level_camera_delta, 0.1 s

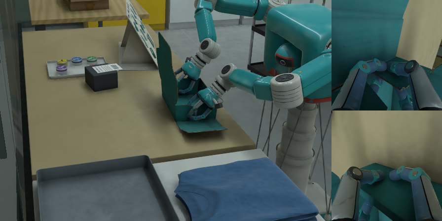R 65 792 1785, -61 79 -10, 68 46 -57, 21, tips 0 -15 119, 15 0 118, 0 20 120, -17 0 119. L 111 801 1553, -69 70 -18, -30 -50 -81, 3, tips 0 9 121, 9 0 121, 0 -7 120, -8 0 121. Base. Camera 1629, 1 45 89, 100 -2 0

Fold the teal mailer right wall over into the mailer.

R500503501493494500479t500510494i481498487m501485492r515497491 L501513498497499504497t500493496i488500493m500511494r513500492
